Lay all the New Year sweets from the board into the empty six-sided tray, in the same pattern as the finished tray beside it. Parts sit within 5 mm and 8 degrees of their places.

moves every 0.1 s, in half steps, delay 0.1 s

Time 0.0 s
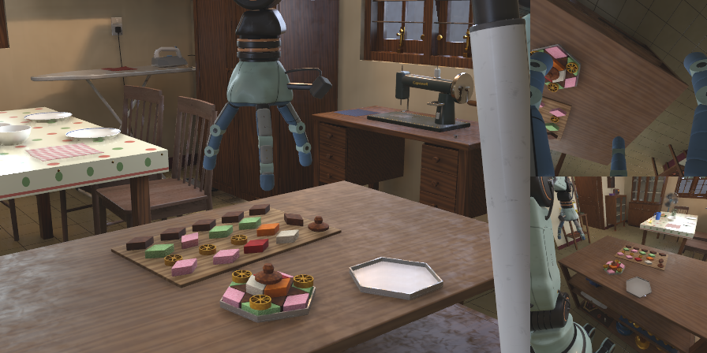C514 R499553481500600501419500441142t500418647i571541647m429541647e584489464

hold
B500500502
B501500506
B501500511
B501500517
B502500524
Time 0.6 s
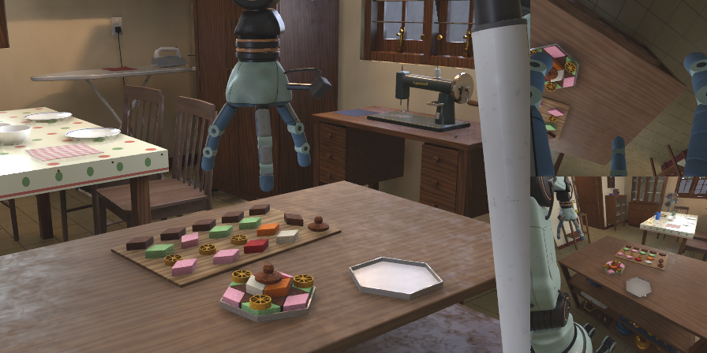C514 R498553479500600501420500440142t500418647i571541647m429541647e584489464

B503499530
B503499535
B504500540
B504500546
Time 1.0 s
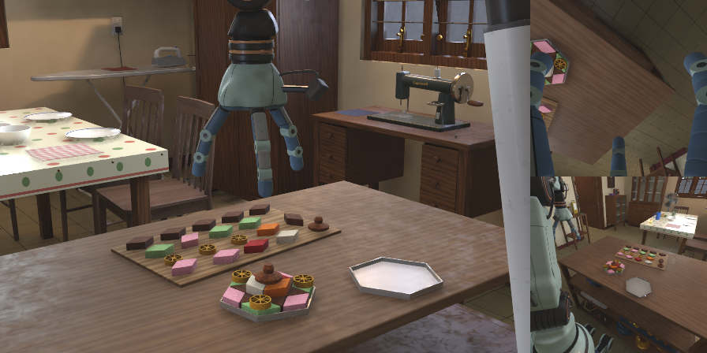C514 R496553472500600501426500433142t500418647i571541647m429541647e582489463

B504500550
B505499554
B506499559
B506499564
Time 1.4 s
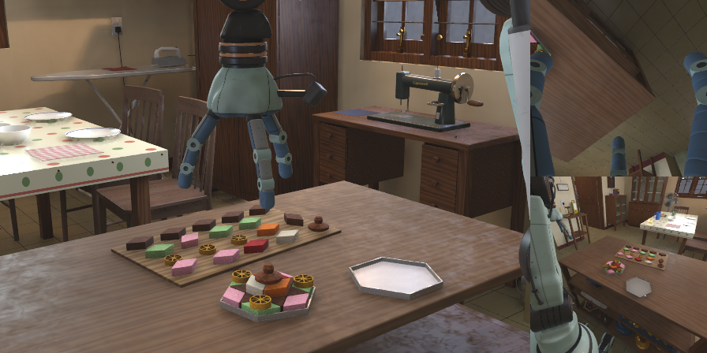C514 R493553458500600501436500423142t500418647i571541647m429541647e580489463

B506500567
B506500570
B506500574
B507499578
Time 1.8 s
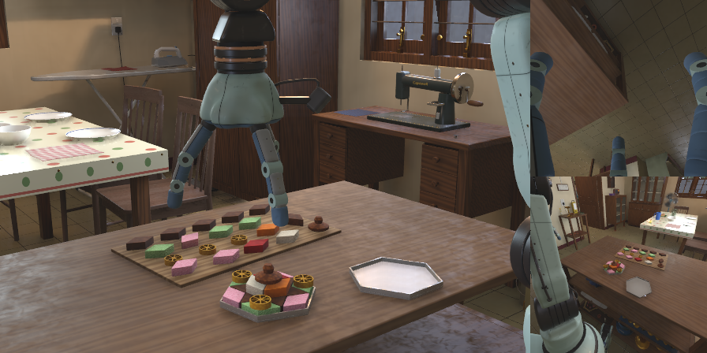C514 R493553440499600501453501412142t500418647i571541647m429541647e577489462

B507499580
B508499582
B508500583
B508500584
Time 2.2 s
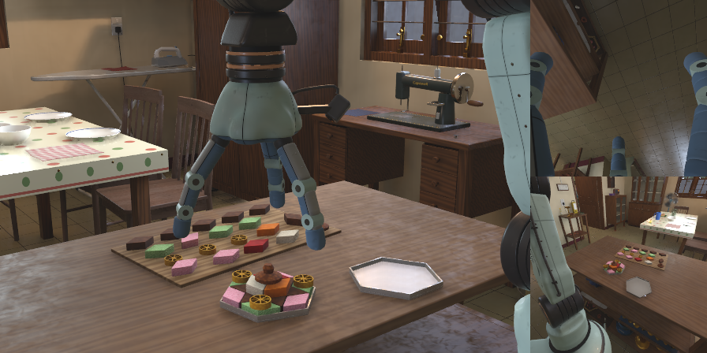C514 R498553418499600501476501403142t500418647i571541647m429541647e575489460

B507500585
B507499585
B508499585
B508500585
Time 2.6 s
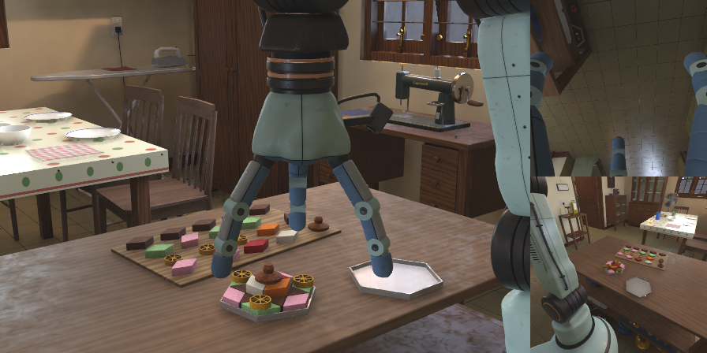C514 R509553397499600501501501400142t500418647i571541647m429541647e572489457

B508500584
B507499583
B507499581
B507500579
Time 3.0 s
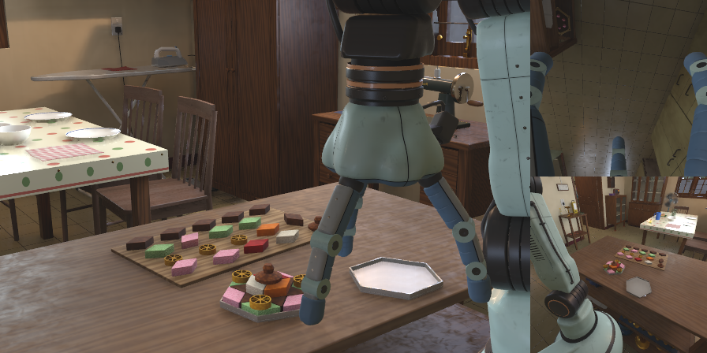C514 R525553379499600500527501404142t500418647i571541647m429541647e571489453

B507500577
B507500575
B506499572
B506499568
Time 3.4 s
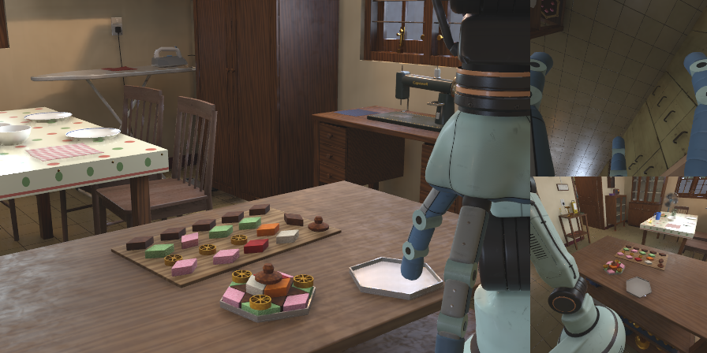C514 R543553367499600500549501413142t500418647i571541647m429541647e570489450

B506499564
B506500560
B505500556
B504500551
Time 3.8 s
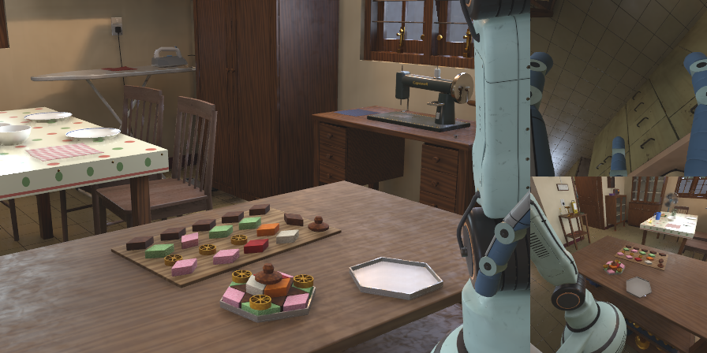C514 R559553361499600500565501424142t500418647i571541647m429541647e570489447

B504499546
B504499541
B503500536
B502500530
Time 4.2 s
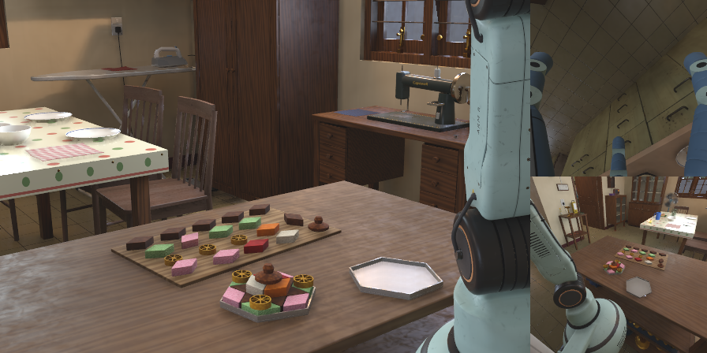C514 R572553358499600500575500434142t500418647i571541647m429541647e571489445

B502500524
B502500519
B502500513
B501500507
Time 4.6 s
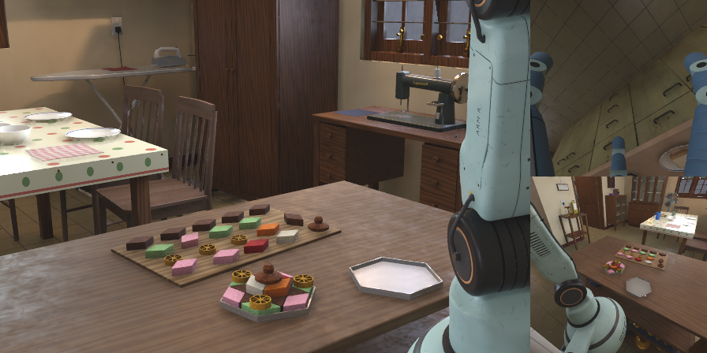C514 R580553358499600499580500440142t500418647i571541647m429541647e571489444

hold
hold
hold
R493490514500506500500t500504500i496498500m504498500
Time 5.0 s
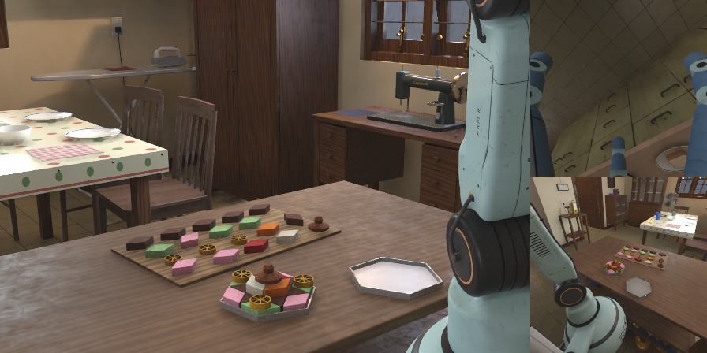C514 R581553357499600499581500441142t500418647i571541647m429541647e571489444

R486480533502516501500t500512500i490494500m510494500
R473474565505530503500i490494500m510494500
R462476591505542503500t500510499i491495499m509495499
R454480609505550505500t500507500i491495500m509495500
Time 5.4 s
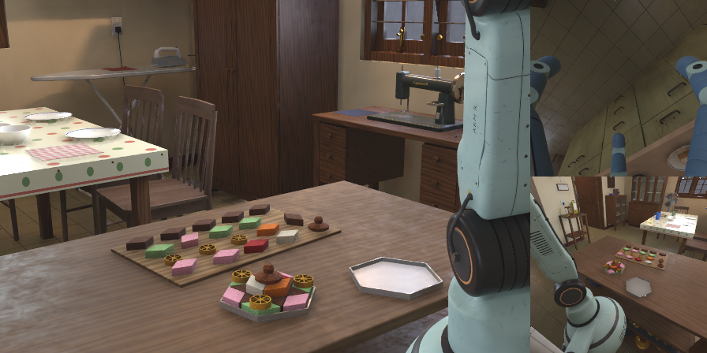C514 R578549365498600501573502432128t500428647i562536647m438536647e570488451

R452486616508554506500t500506500i490495500m510495500
R452490616508556508500t500505500i490494500m510494500
R452492616508556508500t500506500i490494500m510494500
R452494616508556508500t500507500i491494500m509494500
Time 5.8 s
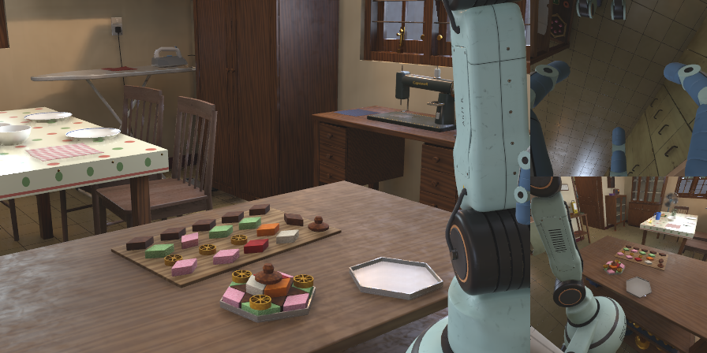C514 R567546389496600506541507409106t500436647i551530647m449530647e570487472

R450496618508556508500t500508500i496498500m504498500
R452496616507554511500t500508500i496498500m504498500
R450498618507554511500t500509500
R450500616505554513500t500500501i494497499m506497499
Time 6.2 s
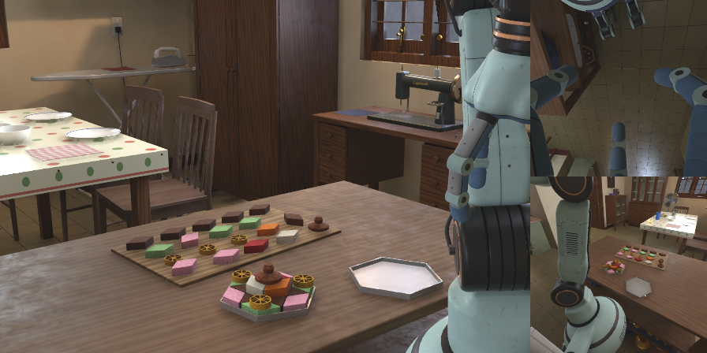C514 R557545415494599512500512401089t500445647i544525647m456525647e579490492

R451500614505554513500t500509499i482490497m518490497
R456500602505550513500t500504500i495497500m505497500
R461502589505542511500t500515498i488493498m512493498
R461504582505538511500t500499500i510505501m490505501
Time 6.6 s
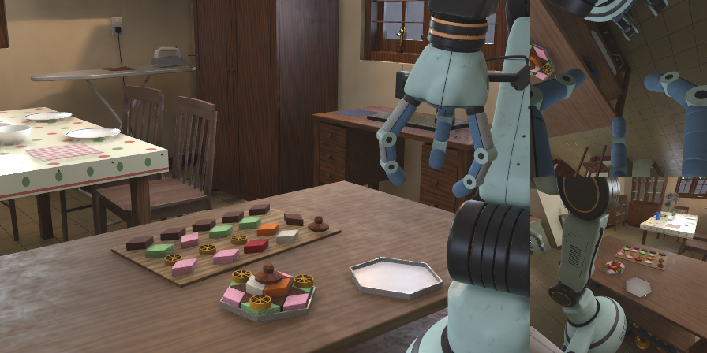C514 R548545437492598517465513407070t500451647i534520645m466520645e606495495

R463502582503538512500m491505501
R464502577503534512500
R476502552503522510500
R488500524503510505500
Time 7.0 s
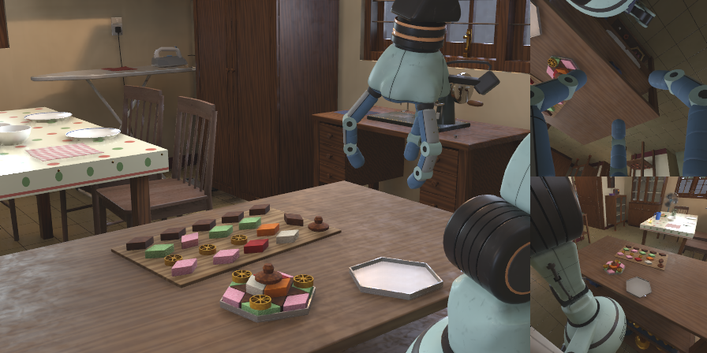C514 R540546457490597521437510423078t500453647i540523646m460523647e628499469

hold
R499500502
hold
R498500499
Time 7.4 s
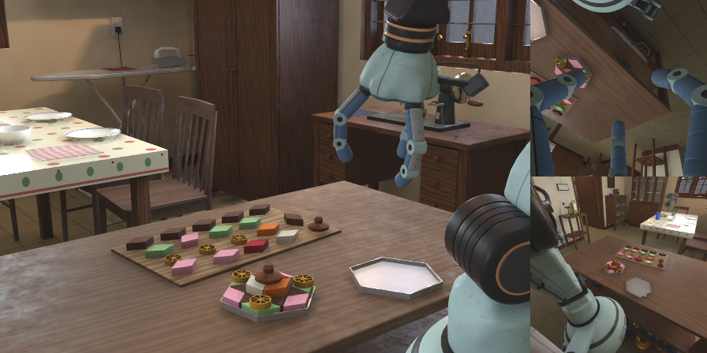C514 R538546460489597523433510426080t500452647i542524646m458524647e629499464

R488502487499494498500
R475506467497488495500
R454514442496486493500
R434520422496488493500
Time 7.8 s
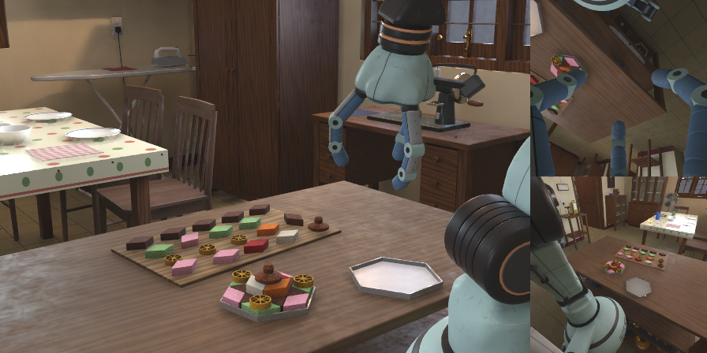C514 R536547456490597522436510423080t500452647i542524646m458524647e625497467

R420530415496498493500
R411540418496508493500
R407552429497518495500
R403560445499526498500
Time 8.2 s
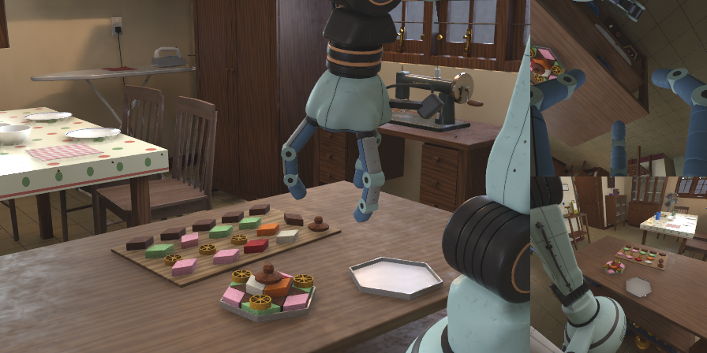C514 R519553439495598520439513422080t500452647i542524646m458524647e600488466

R397562469501536502500
R392560497499546504500
R392550530498552509500
R395536558500556515500
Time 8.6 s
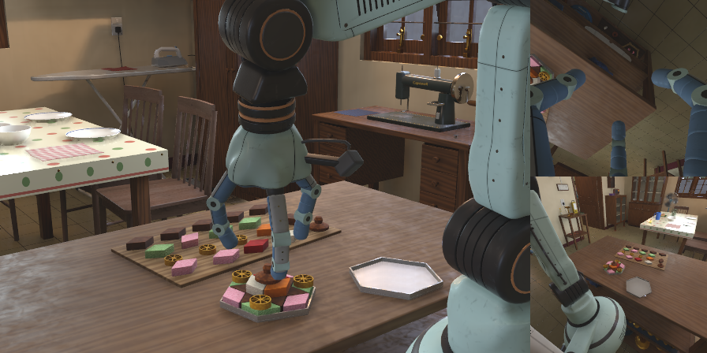C514 R498566432501598520421513440080t500452647i542524646m458524647e575487453

R403524581500556516500
R413516595501554518500
R421508603501552518500
R429500609503552518500
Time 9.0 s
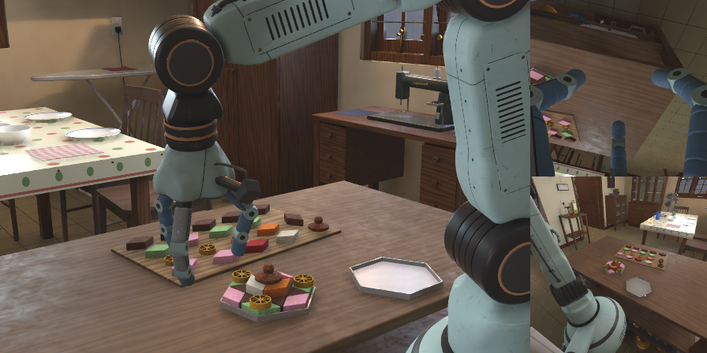C514 R477572447499598520403504477080t500452647i542524646m458524647e560490449

R439498615503550518500
R445496622503548520500
R452492626503548520500
R460490626503546520500
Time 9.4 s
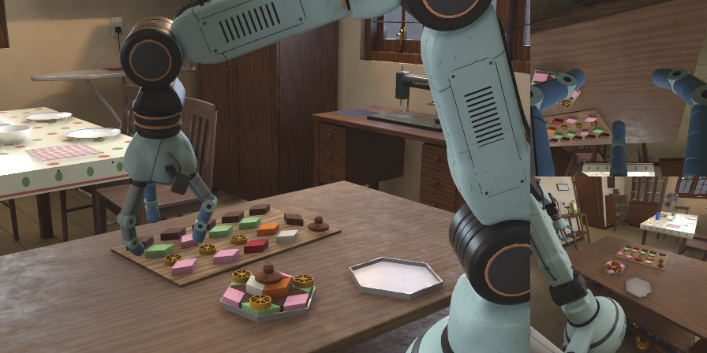C514 R465572468496598521401494509080t500452647i542524646m458524647e551492452

R467490626503544520500
R472490629503544520500
R476488632505544519500
R482488631505544519500
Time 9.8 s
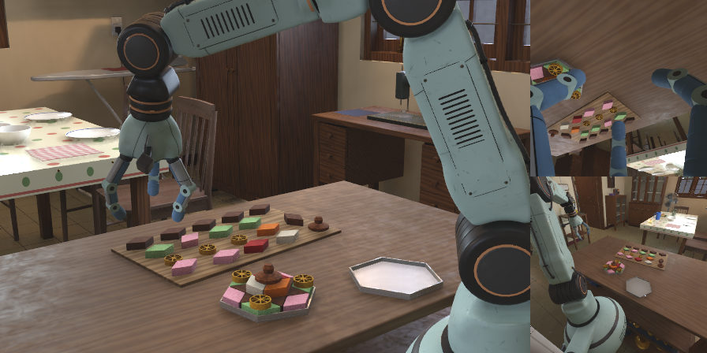C514 R455570498489596525413479544080t500452647i542524646m458524647e544494458

R490488629503542520500
R495488632503540520500
R499488632505540519500
R501490632506542521500
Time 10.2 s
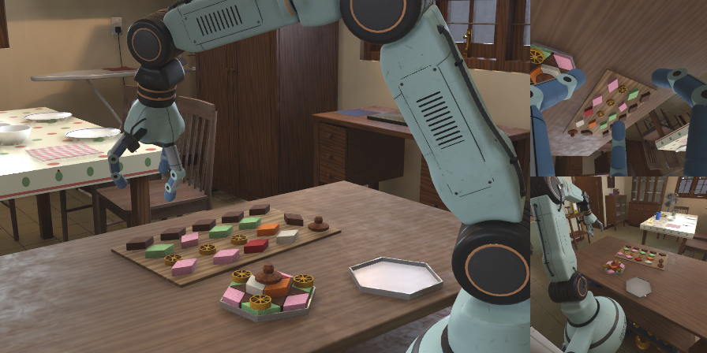C514 R452568525485594530434468568080t500452647i542524646m458524647e538496467

R507492630506540521500
R511492631506540521500
R516494632504540522500
R517500630504538522500
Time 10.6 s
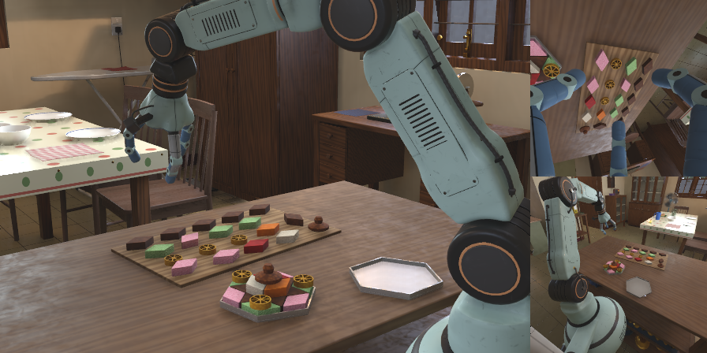C514 R453566550482591537459459581080t500452647i542524646m458524647e534500478

R519504629504538524500
R521508629504538524500
R521512629504540524500
R520518625505538526500
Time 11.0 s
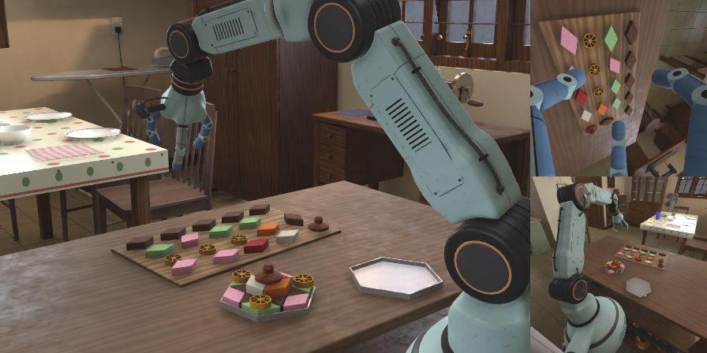C514 R457567581478587545495453588080t500452647i542524646m458524647e532505492

R522526624503536526500
R521534623503536526500
R519546621503536526500
R516554616503534526500
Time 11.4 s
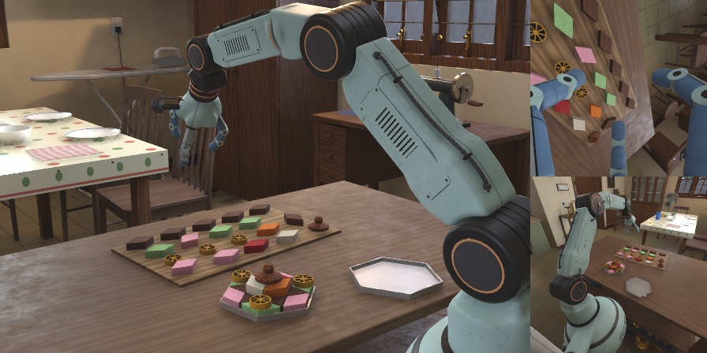C514 R461571604476583551524454585080t500452647i542524646m458524647e530513507

R510566609502530524500
R505576600502526522500
R501588591503522520500
R496596580502516516500
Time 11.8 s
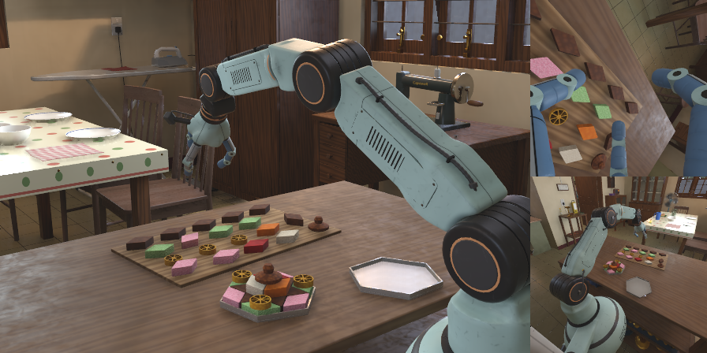C514 R463586631475577558554461575080t500452647i542524646m458524647e528529523

R491598562501512512500
R489594546502508508500
R491570527
R493544514
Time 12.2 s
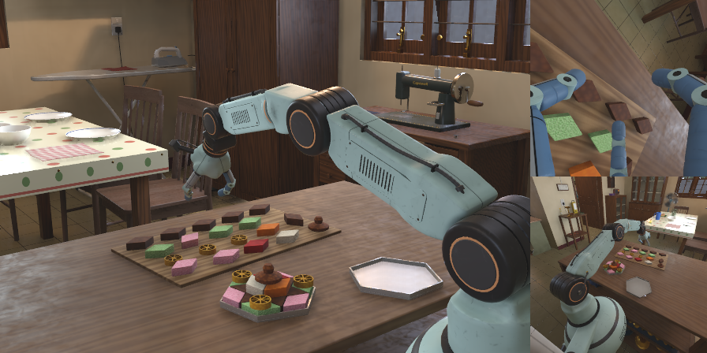C514 R462607645474575561564466569080t500452647i542524646m458524647e525550535

R495520505
hold
R500498500
hold
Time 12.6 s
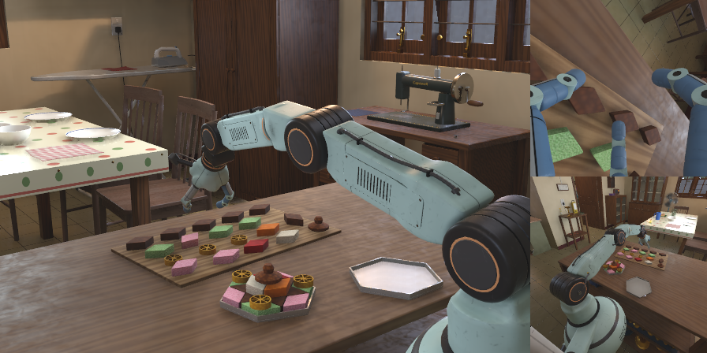C514 R461613647473574561564466569080t500452647i542524646m458524647e525556537

hold
hold
R502512493
R503526487
